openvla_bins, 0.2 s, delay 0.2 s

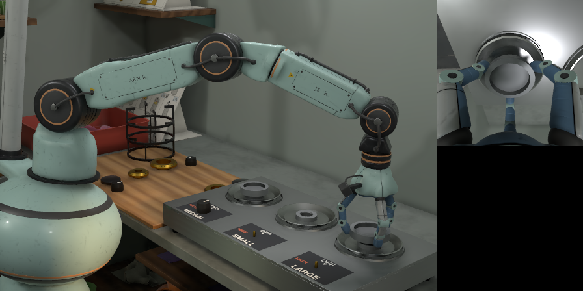R 321 183 1367, -1 96 28, -13 -28 95, 77, tips 0 -47 146, 40 23 146, -40 23 146. Base. Camera 673, 1 -96 -29

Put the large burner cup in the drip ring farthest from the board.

128 130 129 128 128 128 140 128 115 130 144 138 132 111 137 132 128 128 128
